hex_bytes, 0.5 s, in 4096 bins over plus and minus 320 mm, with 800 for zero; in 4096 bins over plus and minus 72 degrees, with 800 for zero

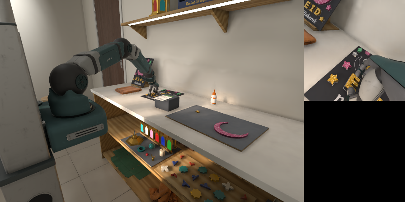R 0 365 1251, -19 97 17, 66 0 75, 19, tips 17 23 107, 17 69 108, 6 45 64. Base. Camera 379, -1 32 95, 100 2 0

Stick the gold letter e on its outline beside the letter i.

7EB7FF8438027F07FAD8A800800800800800800800800800800800800
